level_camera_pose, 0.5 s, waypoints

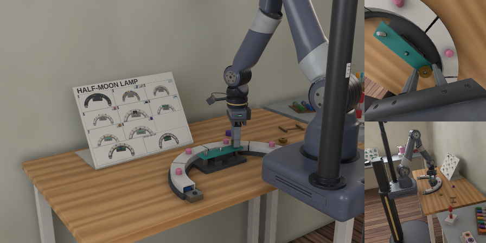R 169 542 1382, -1 100 0, -6 0 100, 38. Base. Camera 612, 0 32 95, 100 1 0
R542636596499600500494500600038 B500500500

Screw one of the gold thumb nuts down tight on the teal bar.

R542636596499600499412500547038
